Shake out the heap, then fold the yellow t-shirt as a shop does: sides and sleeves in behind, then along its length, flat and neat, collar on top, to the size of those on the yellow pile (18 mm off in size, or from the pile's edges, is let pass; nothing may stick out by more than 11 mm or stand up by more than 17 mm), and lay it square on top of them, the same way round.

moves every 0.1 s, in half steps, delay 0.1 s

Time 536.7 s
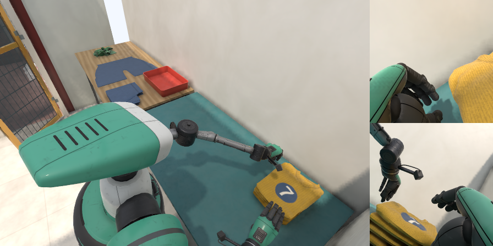C542 R577702332553557562542418539096t515488623i521606624m504607625r487607622l472604602e484695232 L615711407528594518420533449014t515468624i521438626m504438625r488438622l472436609e500657405

R521484516494502505500t500514502i500486501m500488500r500489500l500491505
R529478522491504509500t501509500i500495500m500488500r500489500l500491504
R535472525489506510500i500496500m500495500r500496500l500497502
R543470528487506511500m500495500r500496500l500498501
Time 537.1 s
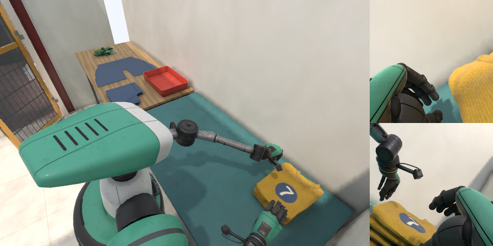C542 R581698336551562559546422542074t515503626i521591626m504594625r487595622l472595607e487699238 L615711407528594518420533449014t515468624i521438626m504438625r488438622l472436609e500657405

R547472528486506512500t500494499i500496500m500498500r500496500l500497501
R547474528486506512500t500511501i500490500m500493500
R548480525486506512500t500502500i500499500m500499500
R550482524487506513500t500513499i500497500m500498499r500495500l500495501
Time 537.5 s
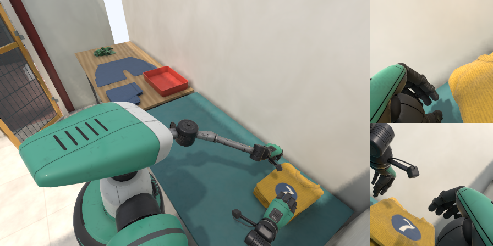C542 R591692341548572550555431547068t515503625i521585626m504588626r487589622l472591609e497704251 L615711407528594518420533449014t515468624i521438626m504438625r488438622l472436609e500657405

R552486523487506513500t499494499i500498500m500498500r500498500l500496501
R554488522487506511500t499499499i500491500m500491500r500494500l500492500
R556490519487506511500t500503500i500488500m500488501r500490500l500488500
R558492518487508511500t500510500i500489500m500488500r500488500l500489500
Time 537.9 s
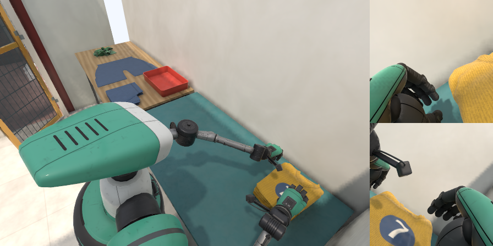C542 R604689347541582540564443551057t515507625i521578626m504581625r487584622l472583609e516701263 L615711407528594518420533449014t515468624i521438626m504438625r488438622l472436609e500657405

R560494517487508511500t500511500i500494500m500495500r500488500l500496500
R561494514487506511500t500510500i500497500m500494500r500494500l500496500
R560496513487506511500t500506499i500495499m500496499r500496500
R559498511487508511500t501519496i500489497m500491498
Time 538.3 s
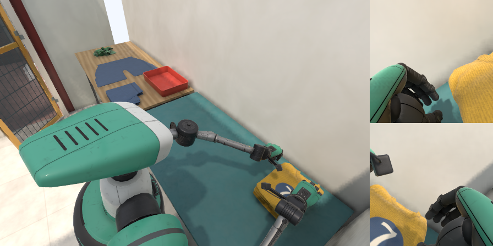C542 R615688349536588531570453553037t515519625i521570626m504573626r487571622l472575609e525696270 L615711408528594518420533449014t515468624i521438626m504438625r488438622l472436609e500657405

R557500507489508510500t500503500i500501500m500499500
R556502505489508510500t500507499i500499500m500498500
R557508498492510511500t499494502i500506502m500503501
R558518491494512510500t500496501
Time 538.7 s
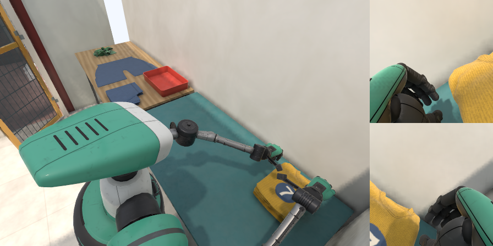C542 R628687351530593521577464553023t515529624i521566625m504567625r487570622l472572609e535687279 L615711407528594518420533449014t515468624i521438626m504438625r488438622l472436609e500657405

R558530487494512510500
R557536485493512508500i500501500
R548538489493510508500
R537542493495510507500
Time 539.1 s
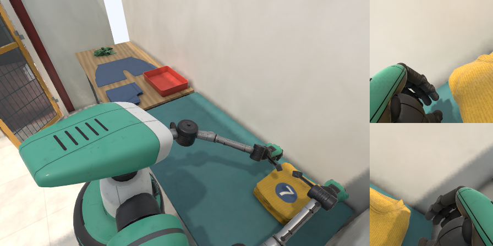C542 R640693348523596514584473547029t515525624i521569626m504569625r487570622l472572609e540679286 L615711407528594518420533449014t515468624i521438626m504438625r488438622l472436609e500657405

R523548497497508504500
R515552499
R510550502500500500500
R505546502
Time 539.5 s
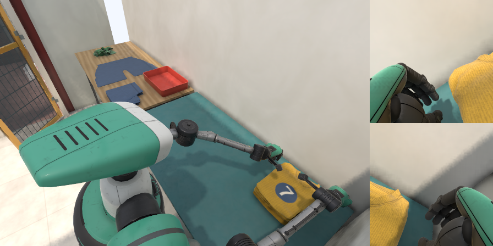C542 R646702347520597510587478544029t515525624i521569626m504569625r487570622l472572609e542675291 L615711408528594518420533449014t515468624i521438626m504438625r488438622l472436609e500657405

R503536501
R500528500
hold
R498506501
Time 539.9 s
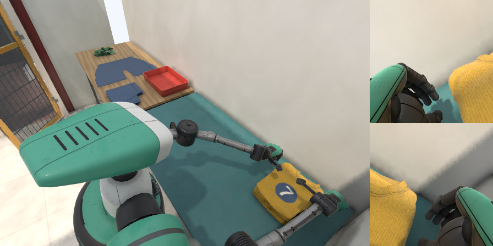C542 R647710348520598510587478544029t515525624i521569626m504569625r487570622l472572609e542675292 L615711407527594518420533449014t515468624i521438626m504438625r488438622l472436609e500657405

hold
R500502500
hold
hold
R498500501 L503502496
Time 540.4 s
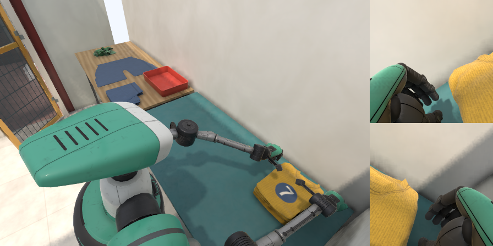C542 R647711348520597510587478544029t515525624i521569626m504569625r487570622l472572609e542675292 L615711408528594518420533449014t515468624i521438626m504438625r488438622l472436609e500657405

R497500504 L504502491
R497502504 L505502488
R497502504 L506502490
R496502504 L506504490
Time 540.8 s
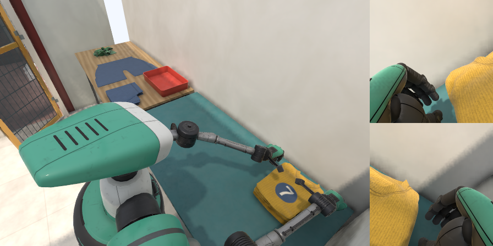C542 R647711348520597510587478544029t515525624i521569626m504569625r487570622l472572609e542675293 L616711406527594518420533450014t515468624i521438626m504438625r488438622l472436609e500657403

R496502504 L505504488
R496502504 L504502491
R496502506 L504502491
R496502506 L505502493
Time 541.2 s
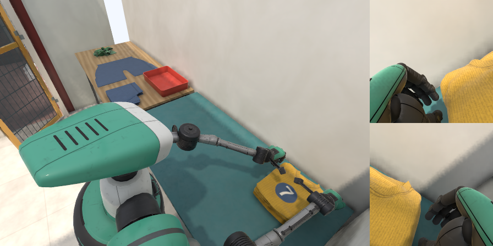C542 R646711349520597510587478544029t515525624i521569626m504569625r487570622l472572609e541676293 L618711404528594518420533449014t515468624i521438626m504438625r488438622l472436609e501657399

R496502506 L504502491
R495502507499502498500 L503502492
R495502507 L502502495
R495502507500500500500 L503502496
